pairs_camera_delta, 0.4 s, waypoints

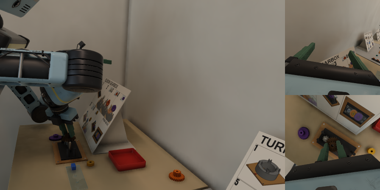R -301 155 944, 8 83 55, 93 13 -33, 26. L -189 -150 1145, 95 18 -25, -29 33 -90, 110. Base. Camera 428, 7 -98 -19

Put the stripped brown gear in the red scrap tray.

R: position x=+39 y=-29 z=-33 rotation rx=-0.3 ry=+5.5 rz=+1.1 grip=-6 | L: position x=+0 y=+0 z=+0 | base forward=+0 left=+0 turn_left=+0.0
